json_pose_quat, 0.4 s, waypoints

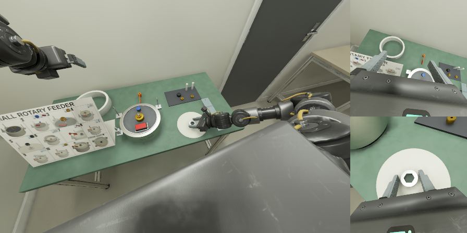R 426 -289 821, 57 44 -69, 61 -79 0, 51. L 603 179 1233, 74 -4 -67, -5 -100 0, 110. Base. Camera 115 -29 1475, 51 -22 -83, -40 -92 0
{"right": {"position": [0.426, -0.289, 0.821], "rotation": [0.126, -0.871, -0.295, -0.371], "gripper": 0.051}, "left": {"position": [0.603, 0.179, 1.233], "rotation": [0.009, 0.914, -0.025, 0.406], "gripper": 0.110}, "base": [0.000, 0.000, 0.000]}

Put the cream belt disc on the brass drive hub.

{"right": {"position": [0.426, -0.289, 0.825], "rotation": [0.125, -0.872, -0.292, -0.372], "gripper": 0.035}, "left": {"position": [0.603, 0.180, 1.234]}}
